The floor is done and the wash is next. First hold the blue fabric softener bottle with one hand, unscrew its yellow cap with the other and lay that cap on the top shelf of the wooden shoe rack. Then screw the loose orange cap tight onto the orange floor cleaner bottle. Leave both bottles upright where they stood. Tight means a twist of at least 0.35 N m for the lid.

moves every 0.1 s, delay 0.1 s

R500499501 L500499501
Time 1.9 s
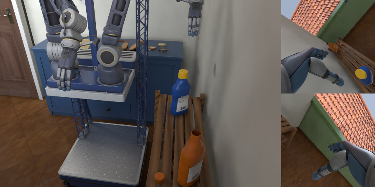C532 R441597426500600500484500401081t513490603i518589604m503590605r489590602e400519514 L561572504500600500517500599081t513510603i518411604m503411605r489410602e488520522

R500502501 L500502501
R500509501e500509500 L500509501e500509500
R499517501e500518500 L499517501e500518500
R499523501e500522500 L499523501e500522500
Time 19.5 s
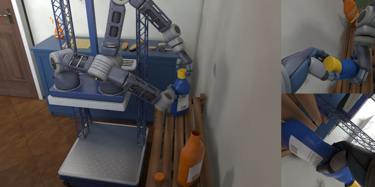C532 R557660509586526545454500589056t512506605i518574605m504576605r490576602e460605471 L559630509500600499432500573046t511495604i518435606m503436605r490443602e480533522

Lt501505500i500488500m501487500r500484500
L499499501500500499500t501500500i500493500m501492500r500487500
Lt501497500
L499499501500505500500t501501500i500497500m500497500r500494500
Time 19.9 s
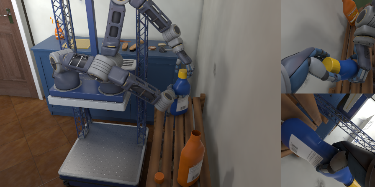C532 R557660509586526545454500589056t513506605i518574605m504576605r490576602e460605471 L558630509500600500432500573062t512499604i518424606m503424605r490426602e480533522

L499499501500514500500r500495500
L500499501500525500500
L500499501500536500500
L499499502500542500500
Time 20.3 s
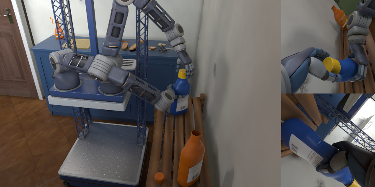C532 R557660509586526545454500589056t513506605i518574605m504576605r490576602e460605472 L558630508500600500454500589066t513500604i518421606m503422605r490421602e484534522

L499499502500544500500
L499500502500545500500
L499500502500545500500
L499499502500544500500
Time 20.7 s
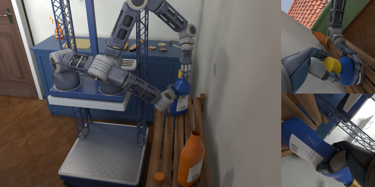C532 R557660509586526545454500589056t513506605i518574605m504576605r490576602e460605471 L558630509500600500519500598066t513500604i518421606m503421605r490421602e498539521

L499499501500544500500
L499499501500540500500
L499499501500533501500
L500499501500522500500
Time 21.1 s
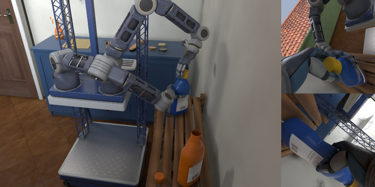C532 R557660509586526545454500589056t513506605i518574605m504576605r490576602e460605471 L558630509500600500572500569066t513500604i518421606m503421605r490421602e508544519

L500499501500510500500
hold
hold
Lt500495500i500503500m500505500r500504500
hold
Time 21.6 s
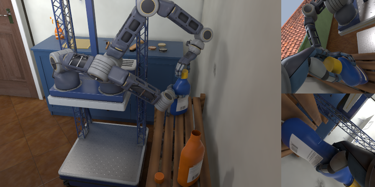C532 R557660509586526545454500589056t513506605i518574605m504576605r489576602e460605471 L558630509500600500582500558066t513500604i518421606m503421605r490421602e511545518

Lt500495500i500503500m500505500r500504500
Lt500495500i500503500m500505500r500505500
Lt500495500i500503500m500505500
Lt500499500i500503500m500505500r500505500
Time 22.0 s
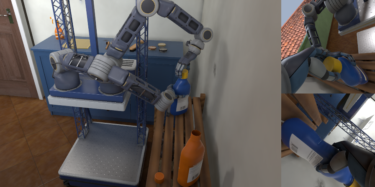C532 R557660509586526545454500589056t513506605i518574605m504576605r489576602e460605471 L558630509500600500581500558055t513495604i518425606m503428605r490427602e510545518

Lt500501500i500503500m500505500r500505500
Lt500501500i500504500m500505500r500505500
Lm500505500r500505500
Li500504500m500505500r500505500
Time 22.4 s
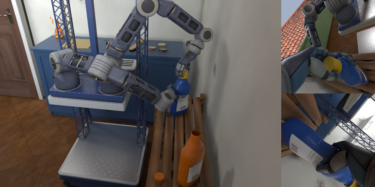C532 R557660509586526545454500589056t513506605i518574605m504576605r489576602e460605471 L558630509500600500581500558051t513495604i518429606m503434605r490432602e510545518

Li500504500m500505500r500505500
Li500504500m500501500r500505500
Li500505500r500505500
Li500505499r500506500
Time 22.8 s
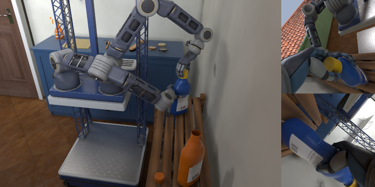C532 R557660509586526545454500589056t513506605i518574605m504576605r489576602e460605472 L558630509500600500581500558048t513496604i518434606m503437606r490438602e510545518

Li500506499r500505500
Lt500498500i500501500
Lt500490500i500504500m500503499r500500499
Lt501482499i500508499m500505499r500499500
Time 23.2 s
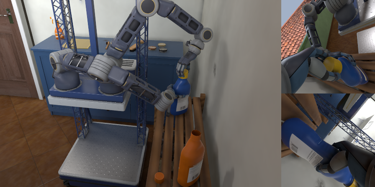C532 R557660509586526545454500589056t513506605i518574605m504576605r489576602e460605471 L558630509500600500581500558046t513496604i518437605m503437606r490444602e510545518

L499499501500498500500t501477498i500512498m500507498
L499499501500491500500
L499499501500481500500t502478497i499514497m500509498r500501500
L499499501500469500500
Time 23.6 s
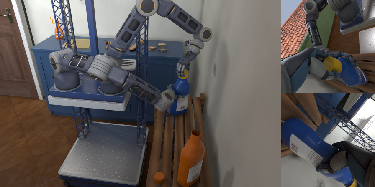C532 R557660509586526545454500589056t513506605i518574605m504576605r489576602e460605471 L558630509500600500576500565043t512493605i518437606m503437605r490443602e510545518

L499499500499460500500t503482498i499511498m500508498
L499499501499456500500t503485498i500509498m501507498r500501500
L499499501500456500500
L499499500500456500500
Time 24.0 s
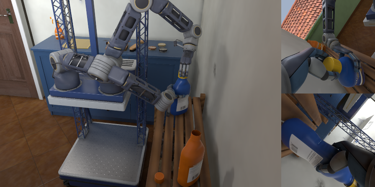C532 R557660509585526545453500589056t513506605i518574606m504576605r489576602e460605472 L558630509500600500526500596043t512493604i518438605m503438605r490443602e503541521

L499499500500455500500t503482498i499510498
L499499501500455500500t503479498i499511498
L499499501500457500500t503477497i499512497m500508498
L499499501500463500500
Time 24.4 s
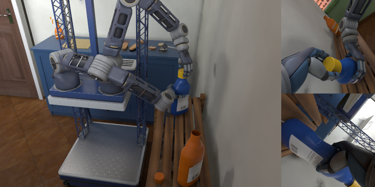C532 R557660509586526545453500589056t513506605i518574606m504576605r490576602e460605472 L559629509500600499461500592043t512493604i518438605m504437605r490444602e489535522

L499499501500472500500t504478497r500503499
L499498501500484500500
L499496501
hold
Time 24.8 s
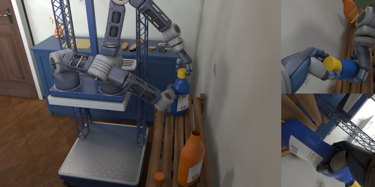C532 R557660509586526545454500589056t512506605i518574606m504576605r490576602e460605471 L559629509500600499431501573043t514493604i518438605m503438605r490445602e480533522

Lt500484499i499510499m500506499r500501500
hold
hold
L499493501t500484499i500510498r501500500
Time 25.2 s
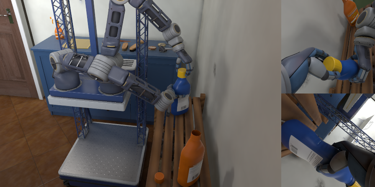C532 R557660508586526545454500589056t512506605i518574606m504576605r490576602e460605471 L559628509500600499432500573043t514493604i517437606m503437606r489445602e479533522

L499487501
L499483501
L499480501
L500476501
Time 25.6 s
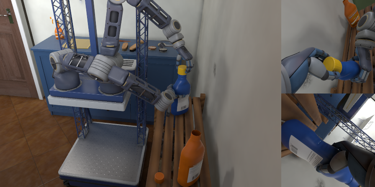C532 R557660509586526545454500589056t512506605i518574606m504576605r490576602e460605471 L558623508500600499432500573043t513493605i518438606m503438606r490444602e476532523

Rt502535492i499479498m500488499r501494500 L500473501
Rt500513499i500493500m500496500r500498500 L499472501
Rt500499500i500501500m500501500r500501500 L498473497500502500500
Rt500497500i500503500m500503500r500503500 L498483484500508500500
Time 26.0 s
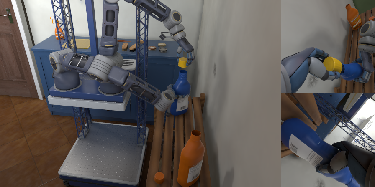C532 R557660509586526545454500589058t513505605i518575605m504576605r490576602e460605471 L558612508500600499432500573043t513494605i518438606m503438606r490444602e470532524

Rt499496499i500505500m500505500r500505500 L498496471500514500500
Rt500483497i500511499m500514499r500511500 L497507464500517500500
Rt500482497i500512498m500514499 L497513463500518499500
Rt500488499m500508500r500507500 L497518463500518500500
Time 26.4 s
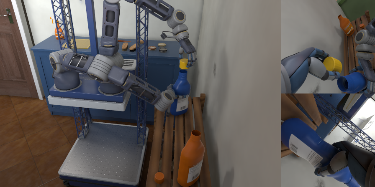C532 R557660508586526545454500589078t513494604i518584605m504586605r490585602e460605471 L557611495500600500449500586043t513494605i518438606m503438606r490444602e472532523

R498499500t500498500i500503499m500501500r500503500 L497523463500518500500
R488496495 L496527464499518500500
R476493488500499500500t500503501 L496531465499517500500e530508488
R465489482500498500500 L497535467500516500500
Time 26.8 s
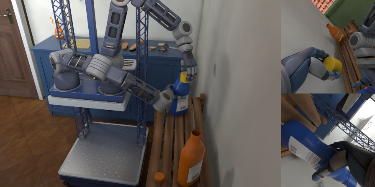C532 R553659507586526545454500589081t513488603i518589604m504590605r490590602e458604470 L556622479500600500474500596043t513494605i518438606m503438606r490444602e482534517

R457487478e466479479 L497539470500515500500
R453487476e461478479 L497540470499514499500
R453489477500501499500 L497541472499513499500
R453490478500504499500 L497541473500513500500
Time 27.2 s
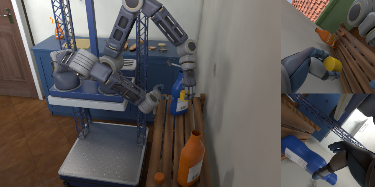C532 R535654497585526545453500588081t513490603i518589604m504590605r490590602e444595462 L555640465500600500496500600043t513494605i518438606m503438606r490444602e497539511

R452490478500506499500 L498542474500513500500
R451491478500508499500 L498543475500512500500
R453493479501510499500 L498543477500511500500
R460494482501509499500 L497544480499510500500
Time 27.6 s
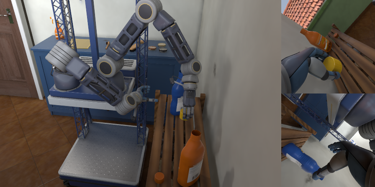C532 R515651486590524536463501593081t513490603i518589604m504590605r490590602e425585456 L554659454499600500514500599043t513494605i518438606m503438606r490444602e512549503

R468495486500507499500e465491496 L498545484499508499500
R477496490500505499500 L499542490500505499500r499501500
R484497493500503499500 L499536496
R491498497 L500528499500501500500
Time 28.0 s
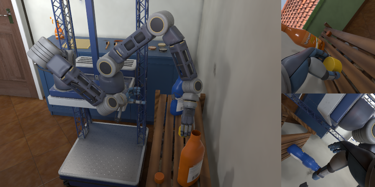C532 R502649480594523527472500596081t513490603i518589604m504590605r490590602e409580454 L554678447500600500525500597043t513494605i518438606m503438606r490445602e525562496

L499521500r500499500
R500499502500500500500 L499515501t500484499r500500499
R500499502 L500510501
L500506501
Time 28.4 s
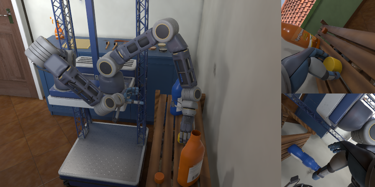C532 R501649480594522526473500596081t513490603i518589604m504590605r490590602e407580454 L553687447500600500525500597043t513494605i518438606m503438606r489444602e531569495

L500502501
L500500501
Lt501481498i499510498m501506498
Lt501479497i499511497m501507498r500501500
Lt501477497i499512497
Lt501480498i499510498
Lt501484499i500509499m500505499
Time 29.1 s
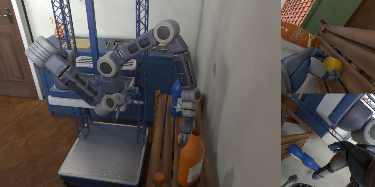C532 R501649480594522526473500596081t513490603i518589604m504590605r490590602e407580454 L554688447500600500525500597043t513494604i518438606m504438606r489445602e532570495

hold
Li500509498
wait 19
Lt500490499i499505499m500503499
Lt500498500i500501500m500501500
Lt500502500i500498500m500498500r500498500
Lt500504500i500496500m500496500r500496500
Lt500507500i500489500m500488500r500488500
Lt500513499i500482499m500481499r500476501
Lt500507500i500485500m500485500
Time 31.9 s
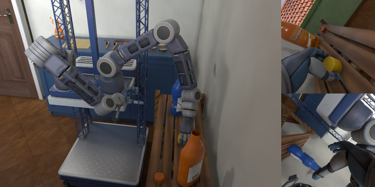C532 R501649480594522526473500596081t513490603i518589604m504590605r490590602e407580455 L554688447500600500525500597052t513498604i518433605m503433606r489440602e532570495

Lt500502500r500485500
Lm500498500
Lt500498500
L499494501
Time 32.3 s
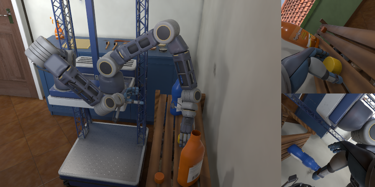C532 R501649480594522526473500596081t513490603i518589604m504590605r490590602e407580455 L554688447500600500525500597074t513505604i518418605m503418606r489419602e532570495

L499482501t500499500
L498470497t500499500i500501500
L492464488
L484469477t500497501r500501500
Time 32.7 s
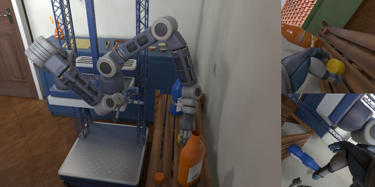C532 R501649480594522526473500596081t513490603i518589604m504590605r490590602e407580455 L553681446500600500525500597072t513503604i518418605m503418605r489418602e528566496

L477483466t500492501i500503501m500502500
L474497458t500498500i500501500m500500499r500502500
L472502455t500492501i500504501m500502500
L471502455t500502500i500498500m500501500r500502500
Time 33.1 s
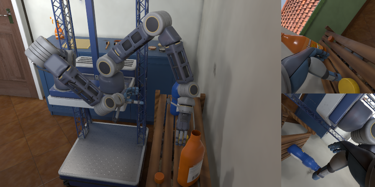C532 R501649480594522526473500596081t513490603i518589604m504590605r490590602e407580454 L545674433500600500525500597065t513498605i518420606m503419605r489419602e521561489

L472502456t500494500i500502500m500503500
L472503456t500504499i500498499m500501500r500502500
L472502455t500496500i500502500m500502500
L473501458t500504499i500500499m500501500
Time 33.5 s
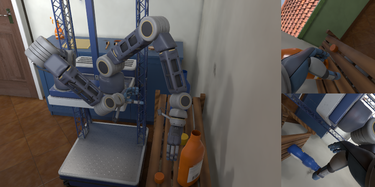C532 R501649480594523526473500596081t513490603i518589604m504590605r490590602e407580455 L533675413500600500525500597061t513495605i518422606m503421605r489421602e516564479

L478501466t500496500i500502500m500502500r500501500
L483501474t500502499i500500499
L488501481i500501500
L492500488i500501500
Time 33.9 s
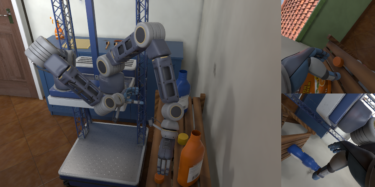C532 R501649480594523526473500596081t513490603i518589604m504590605r490590602e407580455 L523676397500600500525500597060t513495605i518422605m503423605r489422602e511567469

L496499495
hold
hold
hold
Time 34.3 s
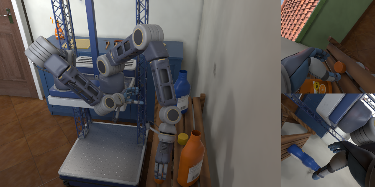C532 R501649480594522526473500596081t513490603i518589604m504590605r490590602e407580455 L521677394500600500525500597062t513498604i518423605m503423605r489423602e510568467

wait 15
L500500501t500499500i500501500m500501500r500501500
L500505501
L500511500t500498500r500502500e505508497
L500517500i500502500m500502500e509513496
L499520501e512516497
